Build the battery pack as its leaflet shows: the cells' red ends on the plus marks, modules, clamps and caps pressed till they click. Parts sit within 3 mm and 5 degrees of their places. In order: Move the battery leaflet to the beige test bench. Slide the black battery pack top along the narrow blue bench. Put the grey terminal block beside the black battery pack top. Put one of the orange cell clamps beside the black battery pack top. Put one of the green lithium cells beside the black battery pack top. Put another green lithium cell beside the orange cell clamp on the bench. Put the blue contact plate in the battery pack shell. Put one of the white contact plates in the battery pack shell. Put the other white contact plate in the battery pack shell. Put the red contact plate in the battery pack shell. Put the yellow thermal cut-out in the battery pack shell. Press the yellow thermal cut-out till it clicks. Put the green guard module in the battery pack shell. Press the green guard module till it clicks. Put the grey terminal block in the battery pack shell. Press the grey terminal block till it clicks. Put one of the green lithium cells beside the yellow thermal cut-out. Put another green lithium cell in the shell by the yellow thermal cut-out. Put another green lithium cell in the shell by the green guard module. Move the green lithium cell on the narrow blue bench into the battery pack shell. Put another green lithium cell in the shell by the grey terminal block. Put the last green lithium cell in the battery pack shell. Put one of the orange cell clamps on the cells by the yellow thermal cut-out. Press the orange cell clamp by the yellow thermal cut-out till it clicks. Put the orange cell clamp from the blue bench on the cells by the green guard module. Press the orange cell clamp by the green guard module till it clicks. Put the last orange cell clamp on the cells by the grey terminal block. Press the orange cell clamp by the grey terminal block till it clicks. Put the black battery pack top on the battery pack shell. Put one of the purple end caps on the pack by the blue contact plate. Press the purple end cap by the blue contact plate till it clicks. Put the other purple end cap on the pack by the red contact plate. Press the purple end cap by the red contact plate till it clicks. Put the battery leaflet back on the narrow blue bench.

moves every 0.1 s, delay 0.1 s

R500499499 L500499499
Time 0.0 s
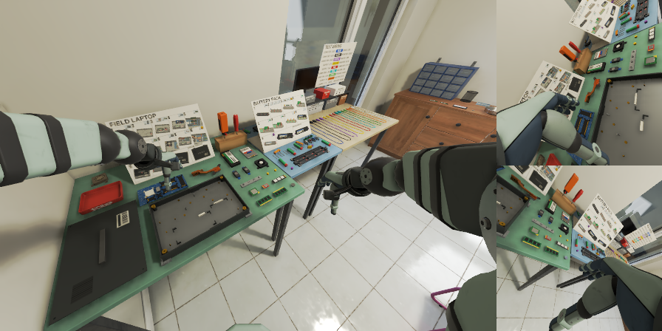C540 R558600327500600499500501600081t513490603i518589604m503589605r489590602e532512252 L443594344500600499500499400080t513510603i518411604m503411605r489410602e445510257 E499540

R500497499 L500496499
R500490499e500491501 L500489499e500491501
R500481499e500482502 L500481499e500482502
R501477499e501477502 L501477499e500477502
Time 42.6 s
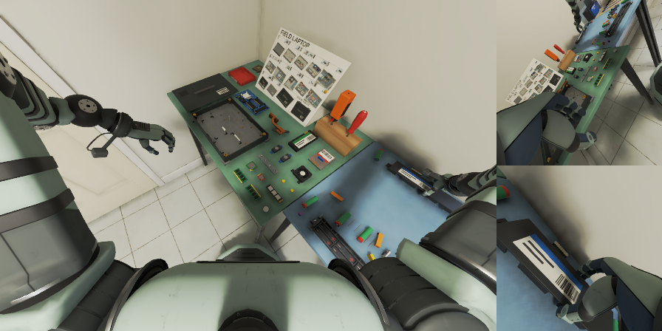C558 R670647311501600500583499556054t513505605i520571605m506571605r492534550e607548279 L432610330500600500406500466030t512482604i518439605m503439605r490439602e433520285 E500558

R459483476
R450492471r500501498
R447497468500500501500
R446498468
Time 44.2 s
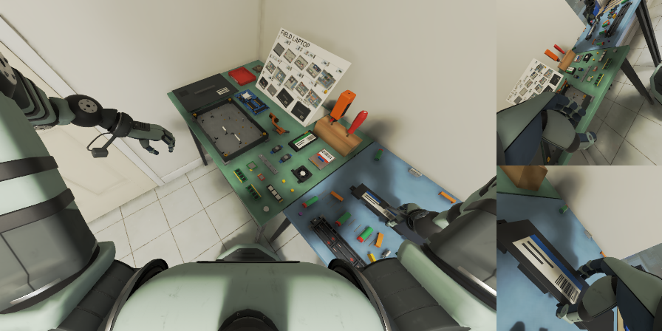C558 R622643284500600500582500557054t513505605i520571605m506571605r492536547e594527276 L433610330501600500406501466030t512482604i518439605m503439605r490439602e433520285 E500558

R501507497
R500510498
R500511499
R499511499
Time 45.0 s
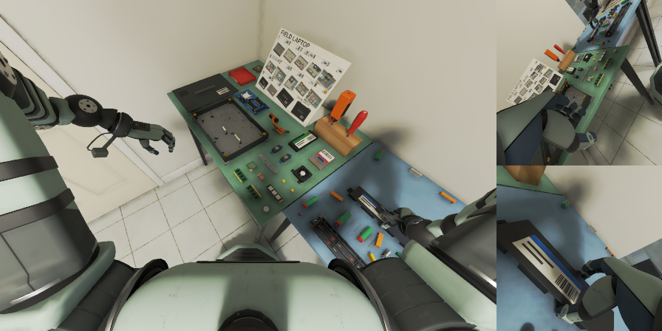C558 R622652284498600505583499555054t513505605i520571605m506571605r492536547e603535274 L433610330500600500406500466030t512482604i518439605m503439605r490439602e433520285 E500558

R499500499
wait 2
Rt501516499i500492500m499492499
Rt500505500i500497500m500497500
Rt500499500i500501500m500501500
hold
Ri500501500m500501500
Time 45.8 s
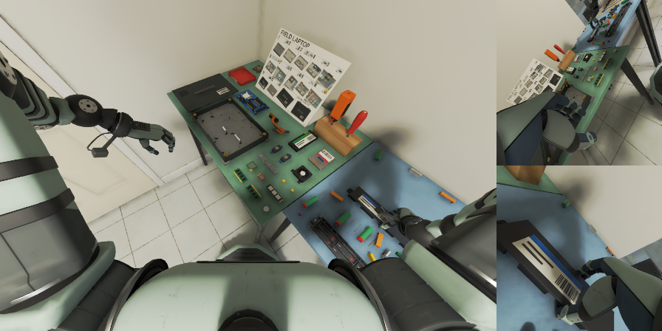C558 R622652284498600505583499555057t512503605i520572605m505572605r492536547e604535274 L433610330500600500406500466030t512482604i518439605m503439605r490439602e433520285 E500558

Rt500499500i500501500m500501500
Rt500498500i500503500m500503500
Rt500496500i500504500m500504500
Rt500497500i500504500m500504500r500499501
Rt500499500i500503500m500503500r500499504
Rt500501500i500502500r500498506
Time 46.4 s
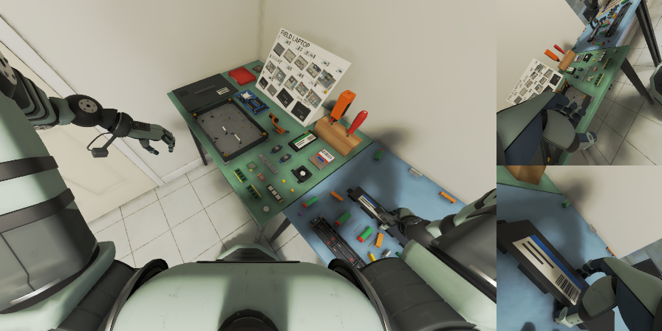C558 R622652284498600505583499555066t512499605i520577605m506577605r492536547e604536274 L433610330500600500406500466030t512482604i518439605m503439605r490439602e433520285 E500558

Rr500498505
Rr500499504
Rr500500503
hold
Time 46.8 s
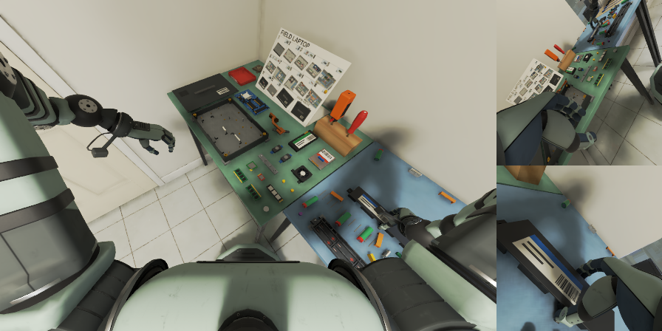C558 R622652284498600505583499555066t512500605i520578605m506578605r492533554e604536274 L433610330500600500406500466030t512482604i518439605m503439605r490439602e433520285 E500558

hold
R500488499
R502477501
R508469508
R517470516500499500500
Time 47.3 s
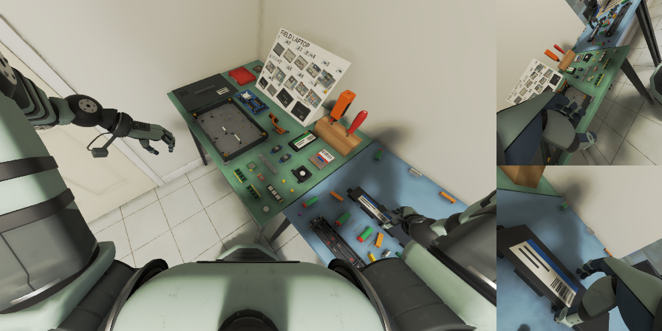C558 R622648284497600505583499555066t512500605i520578605m506578605r492534555e600531273 L432610330500600500406500466030t512482604i518439605m503439605r490439602e433520285 E500558

R531479528499499499500
R542491538499499499500
R546498543499499499500
R547499544499498499500
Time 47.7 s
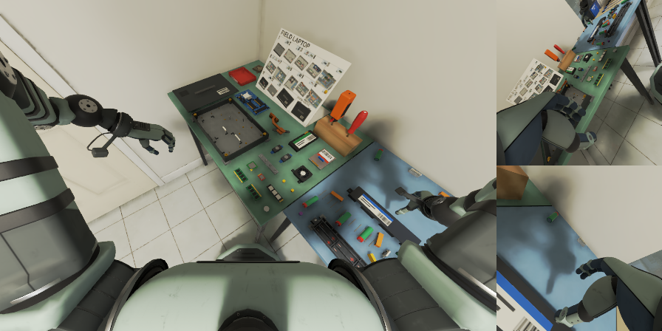C558 R635639296498600504583499556066t512500605i520578605m506578605r492534555e593526276 L433610330501600500406501466030t512482604i518439605m503439605r490439602e433520285 E500558

R546499543498498499500
R545498543
R545498543499499499500
R545499543499498498500
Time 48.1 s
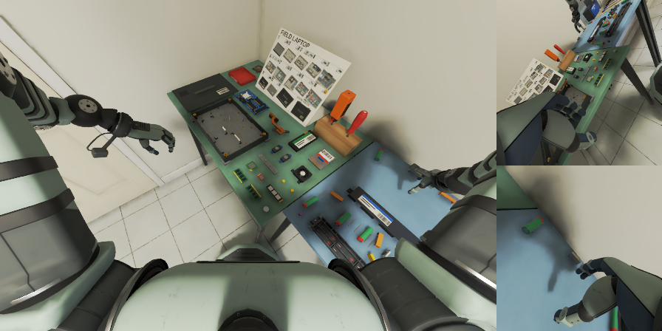C558 R654640314498600502582500558066t512500605i520578605m506578605r492534555e597535281 L433610330500600500406500466030t512482604i518439605m503439605r490439602e433520285 E500558

R540500538
R532502530500499499500
R518507517500499499500
R509509508m500506499
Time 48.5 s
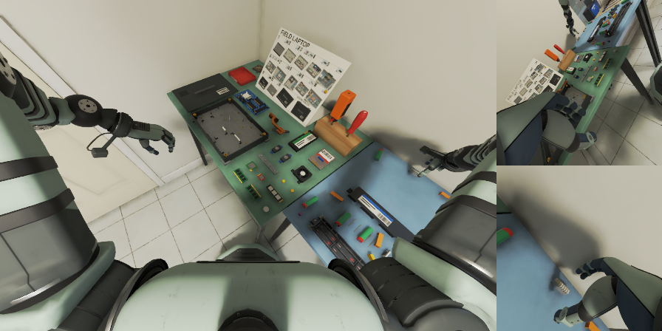C558 R671641329499600500581501559063t512500605i520578605m506573606r492534555e604549284 L433610330500600500406500466030t512482604i518439605m503439605r490439602e433520285 E500558

R506510506m500513499
Rm500515498
R507505505m500517498
Rm500518497
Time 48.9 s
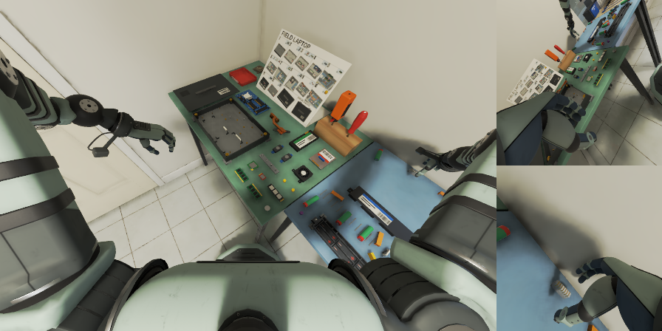C558 R673643331502600502581497559061t512500605i520578605m505569606r492534555e606553287 L433610331501600500406501466030t512482604i518439605m503439605r490439602e435521287 E500558

Rm500520497
Rt500501500i500499500m500503499
Rt500505500i500495500m500494499
Rt500508500i500492500m500490499
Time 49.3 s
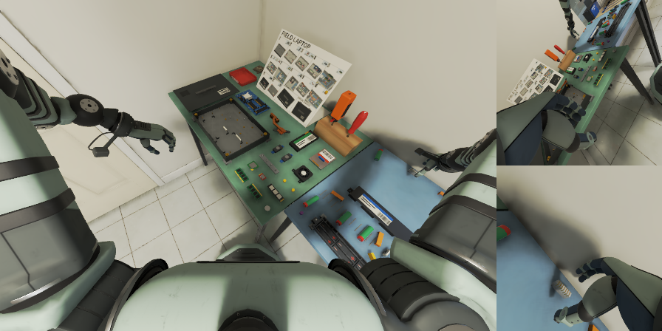C558 R673643331503600502581497559061t512500605i520578605m505570606r492534555e606553287 L434610331501600500406501466030t512482604i518439605m503439605r490439602e435521287 E500558

Rt500511500i500490500m500495500
Rt500511500i500489500m500497500
Rt500511500i500489500
Rt500511500i500489500
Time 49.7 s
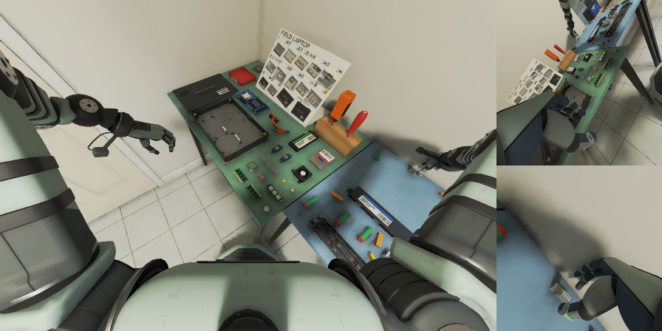C558 R673643332502600501581498559036t512511605i520567605m505553604r492534555e605553286 L433610331501600500406501466030t512482604i518439605m503439605r490439602e433520286 E500558

Rt500510500i500495500
Rt500504500i500494500
Ri500498500m500503501
Rt501505498i500496499m500501500
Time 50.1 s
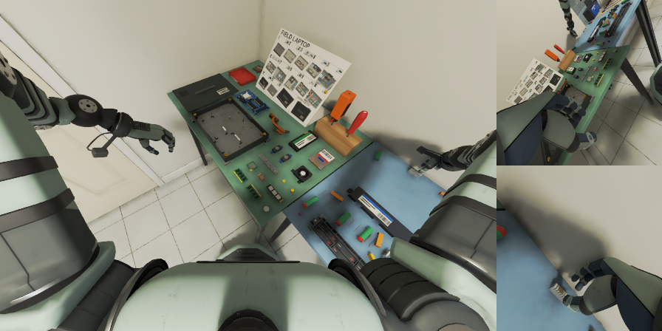C558 R673643332501600501581499559020t512522605i520557606m505551604r492534555e605553285 L433610330501600500406501466030t512482604i518439605m503439605r490439602e433520285 E500558

Rt500502500i500499500m500504501
hold
Rm501506502
Rm501506502
Rm501507501
R501501500
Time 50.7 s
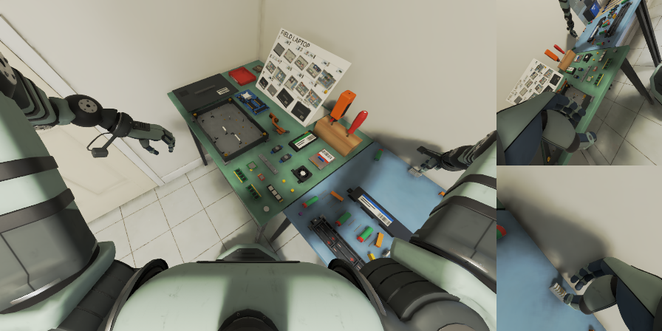C558 R673643331501600501581499559017t513524605i520555606m505552605r492534555e605553285 L433610330501600500406501466030t512482604i518439605m503439605r490439602e433520285 E500558

R503505503499498501500
R506510505499497502500m500507501
R507513506499497502500
R507515505499498502500m500511502
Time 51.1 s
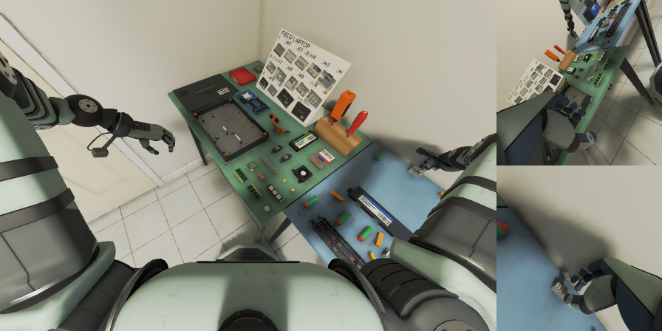C558 R675646333500600500579500561016t512524605i520555606m505549604r492534555e607556286 L433610331501600500406501466030t512482604i518439605m503439605r490439602e434520286 E500558

R507517504m500513503
R507516504m500515503
R506511504m500517503
R506506503m500519502
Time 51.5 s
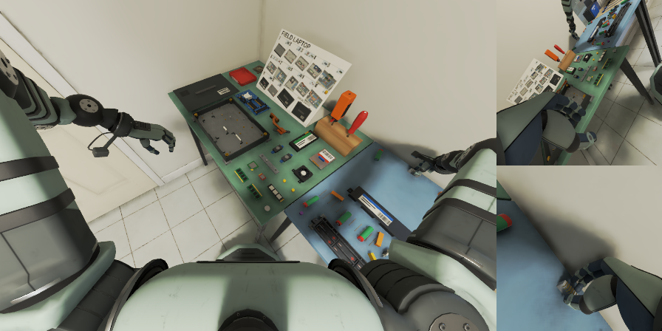C558 R675650333500600500579500562015t512524605i520555606m505547604r492534555e609562286 L433610331501600500406501466030t512482604i518439605m503439605r490439602e435521286 E500558

Rm500520502
Rm500521502
Rt500503500i500497500m500508503
R507504504t500506500i500494500m500500502
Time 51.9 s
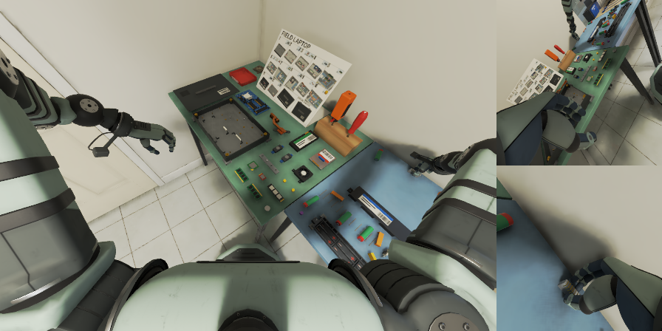C558 R675651333500600500579499562016t512524605i520555606m505549604r492534555e609562287 L434610331501600500406501466030t512482604i518439605m503439605r490439602e435521287 E500558

R507505504t500506500i500494500m500497501
Rt500506500i500494500m500497501
Rt500501499i500494499m500504501
Ri500493500
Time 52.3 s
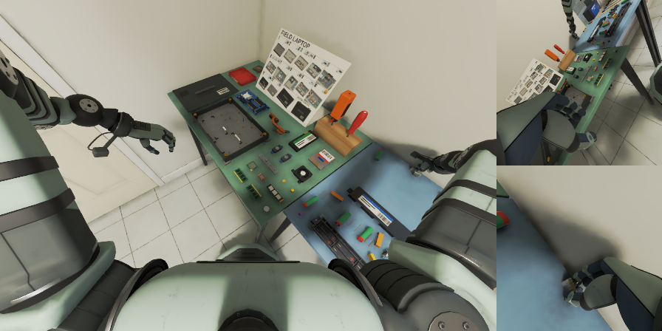C558 R675651333500600500579500562005t513526606i520548606m505541604r492534555e608563286 L433610331501600500406501466030t512482604i518439605m503439605r490439602e434520286 E500558

Rt500508498i499498499m500501501
Rt500515496i499498498m500499500r500500499
R502499500t501520494i498496497m500497499r500500497
R502490500m500496498
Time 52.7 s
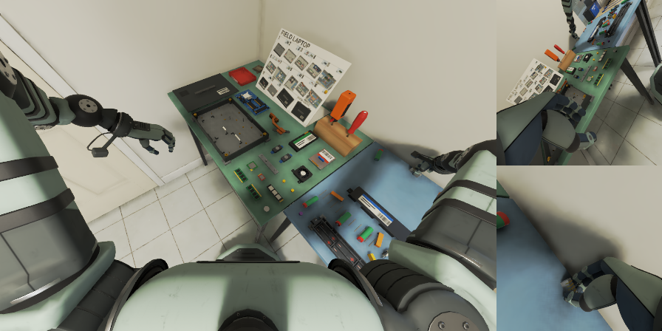C558 R675651333499600500579501562005t513527605i520547606m505541604r492534555e608563286 L433610330501600500406501466030t512482604i518439605m503439605r490439602e434520286 E500558

R500480499t500517495i499494498
R491470493t500516495r500500498
R478468485500500500500m499494497r500500498
R462479473500502500500t500515495m499492495r500500498
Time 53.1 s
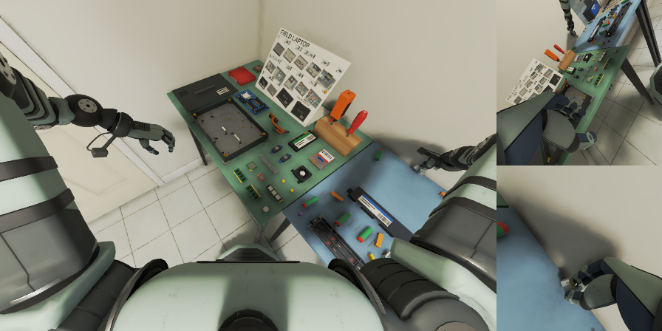C558 R672644331499600500579501562004t514529605i520547606m505543605r492534551e606555284 L432610330500600500406500466030t512482604i518439605m503439605r490439602e432520285 E500558

R452490465
R448497462501502500500r500500498e474466500
R448500462501502500500e474472501
R448500463500503500500e476475499
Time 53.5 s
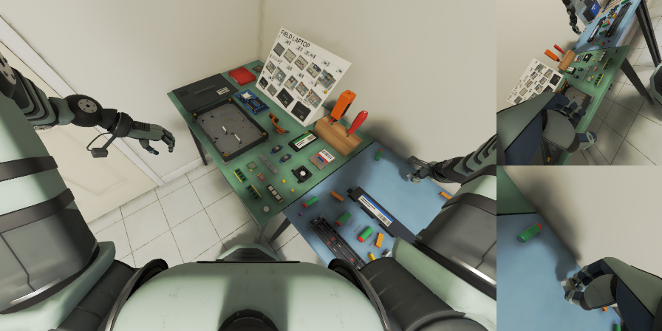C558 R653640317499600501580500560004t513529605i520547606m505543605r492534549e597537283 L433610330500600500406500466030t512482604i518439605m503439605r490439602e433520285 E500558

R449500464500503500500r500501499
R454501468500502500500
R463504473
R477509484500501500500
